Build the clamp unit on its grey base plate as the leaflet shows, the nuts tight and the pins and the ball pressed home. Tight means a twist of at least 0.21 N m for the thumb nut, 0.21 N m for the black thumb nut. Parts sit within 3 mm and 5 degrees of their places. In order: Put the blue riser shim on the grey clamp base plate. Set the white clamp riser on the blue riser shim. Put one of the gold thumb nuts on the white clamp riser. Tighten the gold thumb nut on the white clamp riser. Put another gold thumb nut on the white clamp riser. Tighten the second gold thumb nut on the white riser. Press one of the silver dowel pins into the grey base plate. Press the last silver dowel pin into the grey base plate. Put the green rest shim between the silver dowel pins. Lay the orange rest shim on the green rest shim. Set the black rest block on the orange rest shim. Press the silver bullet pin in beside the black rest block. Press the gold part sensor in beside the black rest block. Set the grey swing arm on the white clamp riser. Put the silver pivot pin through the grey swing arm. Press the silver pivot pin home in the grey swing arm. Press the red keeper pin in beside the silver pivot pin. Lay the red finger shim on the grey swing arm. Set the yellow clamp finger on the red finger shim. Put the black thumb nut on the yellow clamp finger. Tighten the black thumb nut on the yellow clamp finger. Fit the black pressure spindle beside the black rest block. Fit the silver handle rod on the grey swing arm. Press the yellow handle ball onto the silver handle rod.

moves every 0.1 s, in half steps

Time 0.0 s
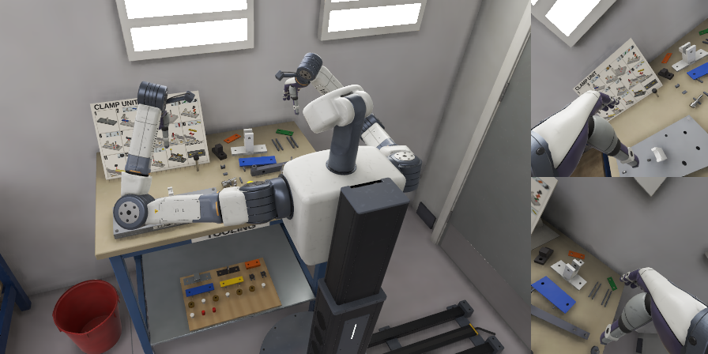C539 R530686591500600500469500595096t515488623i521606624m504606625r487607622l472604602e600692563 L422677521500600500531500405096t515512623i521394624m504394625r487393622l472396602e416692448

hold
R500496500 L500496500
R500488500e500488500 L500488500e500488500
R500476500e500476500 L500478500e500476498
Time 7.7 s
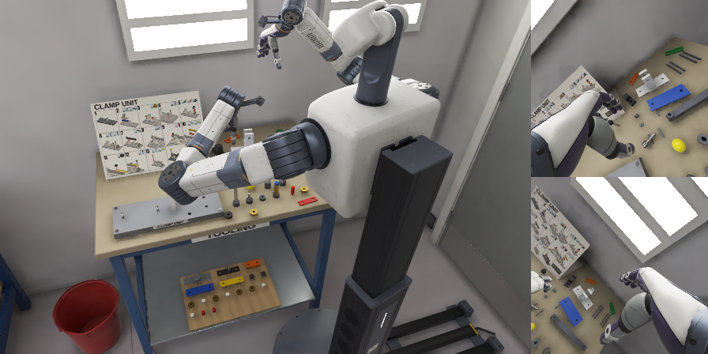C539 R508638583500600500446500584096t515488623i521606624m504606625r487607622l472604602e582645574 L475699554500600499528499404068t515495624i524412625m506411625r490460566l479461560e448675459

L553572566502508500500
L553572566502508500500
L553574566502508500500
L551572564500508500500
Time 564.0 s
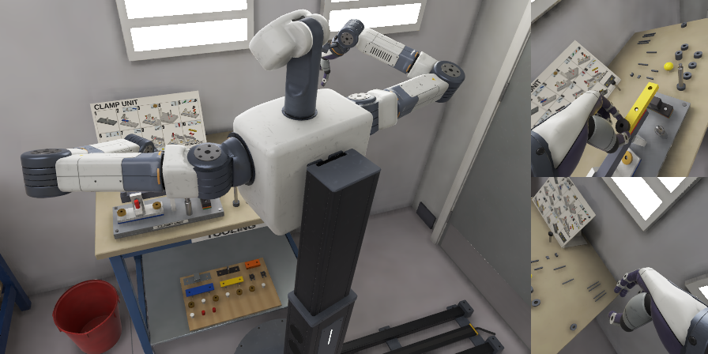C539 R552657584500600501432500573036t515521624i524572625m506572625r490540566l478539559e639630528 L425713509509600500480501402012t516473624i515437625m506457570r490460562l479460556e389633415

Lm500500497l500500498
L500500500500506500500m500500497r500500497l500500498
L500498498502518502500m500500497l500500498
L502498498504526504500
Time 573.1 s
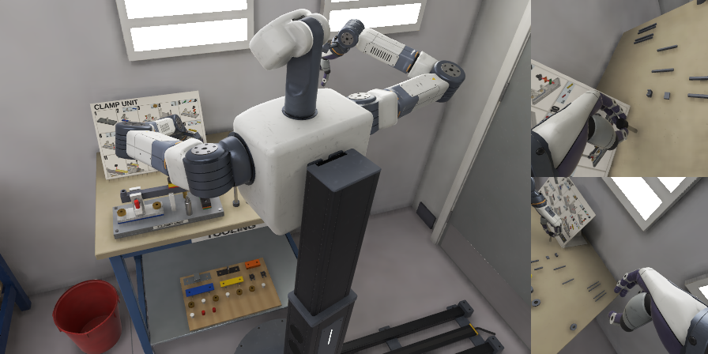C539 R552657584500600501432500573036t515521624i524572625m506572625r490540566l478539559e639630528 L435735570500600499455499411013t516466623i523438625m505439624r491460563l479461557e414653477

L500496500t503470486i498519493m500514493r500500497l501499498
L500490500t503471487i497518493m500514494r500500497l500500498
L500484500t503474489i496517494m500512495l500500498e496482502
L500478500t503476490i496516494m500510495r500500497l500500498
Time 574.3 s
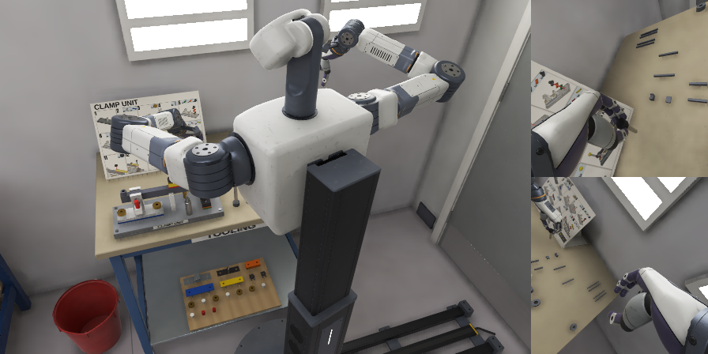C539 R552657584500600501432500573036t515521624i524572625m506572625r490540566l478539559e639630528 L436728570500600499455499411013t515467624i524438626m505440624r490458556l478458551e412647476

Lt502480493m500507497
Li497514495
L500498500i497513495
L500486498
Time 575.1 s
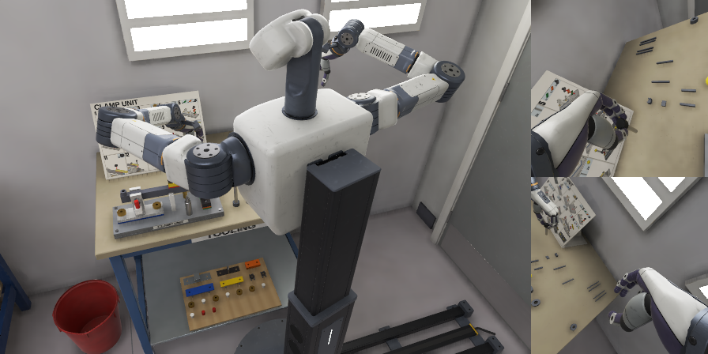C539 R552657584500600501432500573036t515521624i524572625m506572625r490540566l478539559e639630528 L437718564501600501455501411012t515466624i524438625m505440624r490457556l478458551e407639471

L521432422500500496500e460420445
L524436414e463424437
L524440408498500496500e469428436
L524442408498500496500
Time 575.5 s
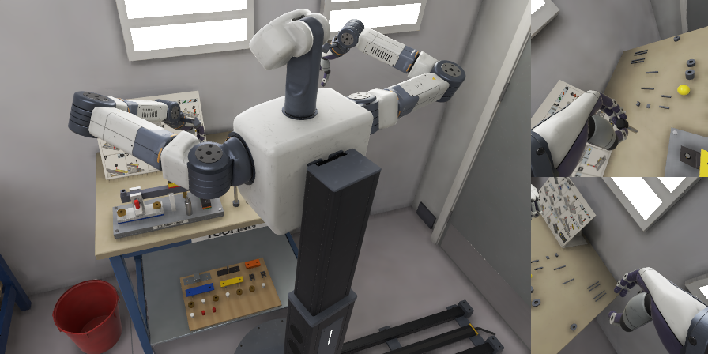C539 R552657584500600501432500573036t515521624i524572625m506572625r490540566l478539559e639630527 L442705546503600501455502411012t515466624i524438625m505440624r490457556l478458551e399623459

L524442408
L524446408500500496500e473468418
L524450408e473482414
L522462414
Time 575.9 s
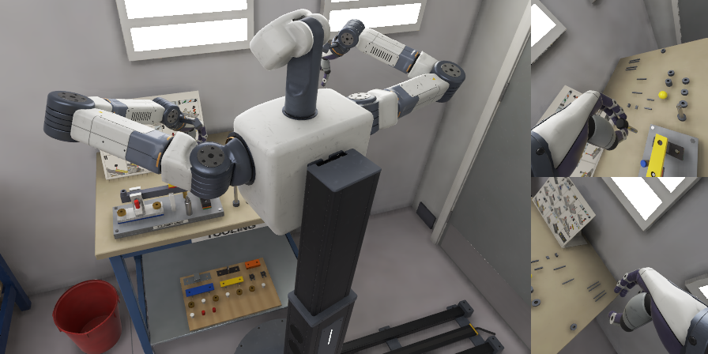C539 R552657584500600501432500573036t515521624i524572625m506572625r490540566l478539559e639630527 L447694528505600502455504411012t515466624i524438625m505440624r490457556l478458551e394614443

L521474424498500498500
L517498442
L513516459500500498500
L506522481
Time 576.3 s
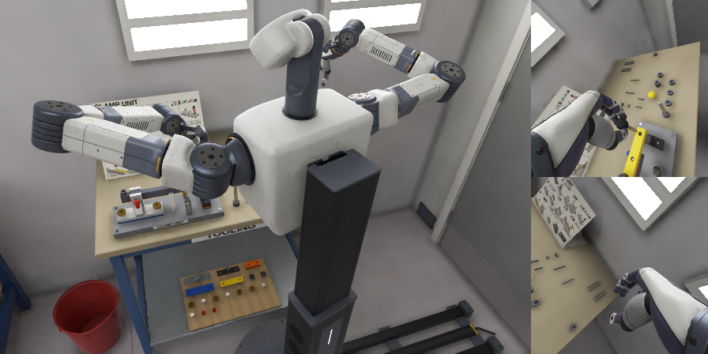C539 R552657584500600501432500573036t515521624i524572625m506572625r490540566l478539559e639630528 L450694516506600502456505411012t515466624i524438625m505440624r490457556l478458551e392615433

L501520494498502498500
hold
hold
hold
hold
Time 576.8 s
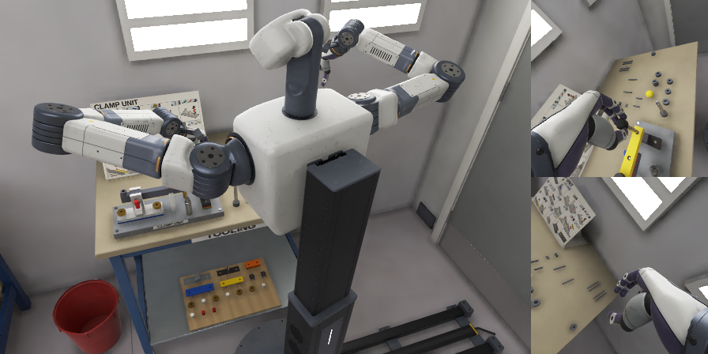C539 R552657584500600501432500573036t515521624i524572625m506572625r490540566l478539559e639630528 L450696516507600501455504411012t515466624i524438625m505440624r490457556l478458551e391616433

hold
L500502500
L500504498502500502500t503480493i497515494m501507498
L502508498
L502510498500498502500
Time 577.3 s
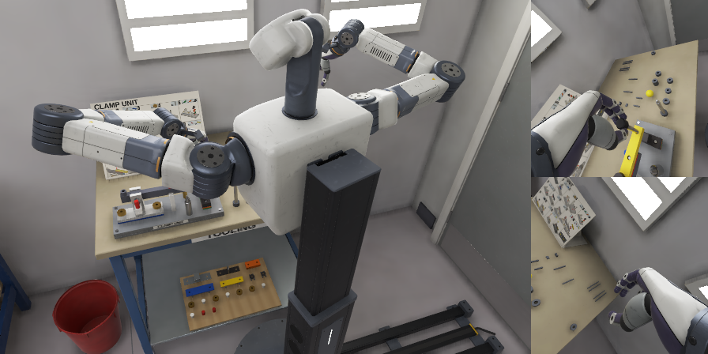C539 R552657584500600501432500573036t515521624i524572625m506572625r490540566l478539559e639630528 L450697516506600502455504411013t515467624i524439625m506440625r490457556l478458551e391617433

L502512500
L500512500500500502500t503481494i497514495m500505498
L500512500t503482494
L500514500
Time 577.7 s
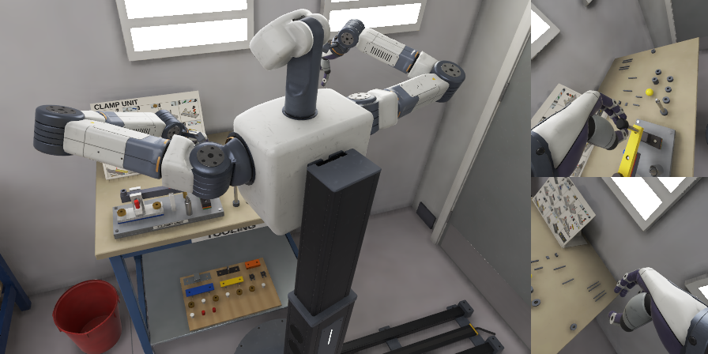C539 R552657584500600501432500573036t515521624i524572625m506572625r490540566l478539559e639630528 L451699516505600502455504411013t515467624i524439625m506440625r490457556l478458551e391618434

L498516500t502483494i497513495
L498500500
hold
hold
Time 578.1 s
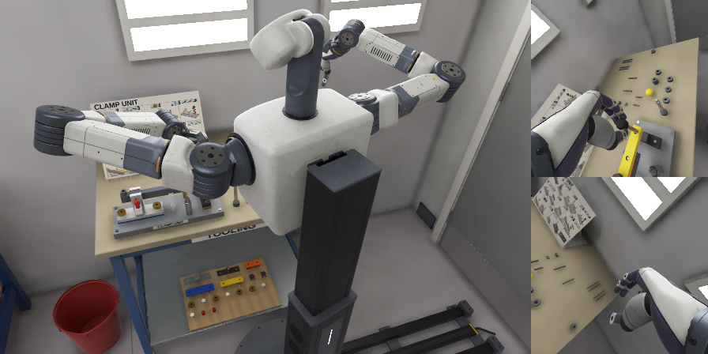C539 R553657584500600501432500573036t515521624i524572625m506572625r490540566l478539559e639630528 L451698516505600502455504411013t515467624i523438625m506440625r490457556l478458551e391618434

hold
hold
hold
Lt503479492i498515494m500506497
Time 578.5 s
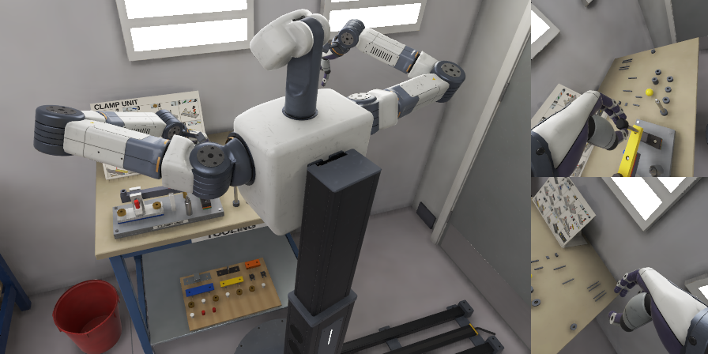C539 R552657584500600501432500573036t515521624i524572625m506572625r490540566l478539559e639630528 L451698516505600502455504411013t515467624i523438625m506440625r490457556l478458551e391618434

L498502500m500507497
L498496500i497516494
L498492498t503478492
hold
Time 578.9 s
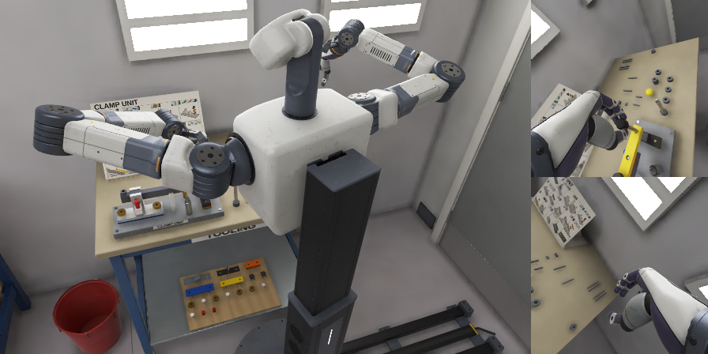C539 R552657584500600501432500573036t515521624i524572625m506572625r490540566l478539559e639630528 L451698516505600502455504411013t515467624i524439625m506440624r490457556l478458551e391617434

Lt503479492
Li497515494
hold
Lt503480493m500506498
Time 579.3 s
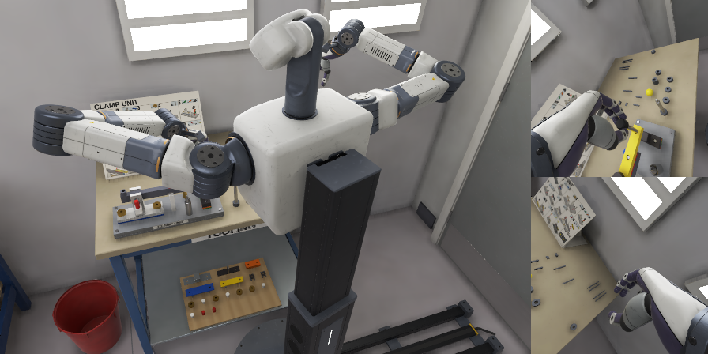C539 R552657584500600501432500573036t515521624i524572625m506572625r490540566l478539559e639630528 L451697516505600502455504411013t515467624i523438625m506440624r490457556l478458551e391617433

hold
hold
L500498502502500500500
L500498502502500502500t503481493
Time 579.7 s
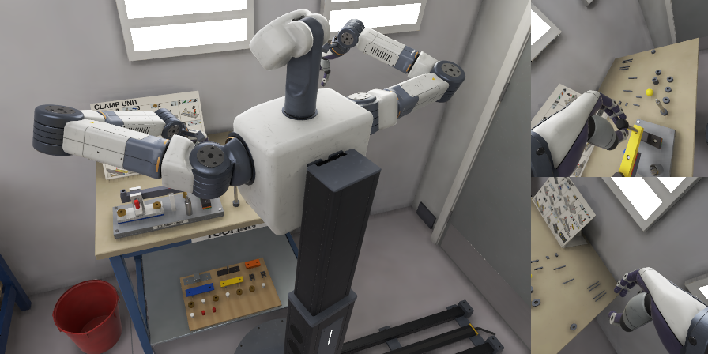C539 R552657584500600501432500573036t515521624i524572625m506572625r490540566l478539559e639630528 L451697516505600502455504411013t515467624i523438625m506440625r490457556l478458551e391617433

L500498502502500502500
L502498500502500502500
Lt502481493
hold
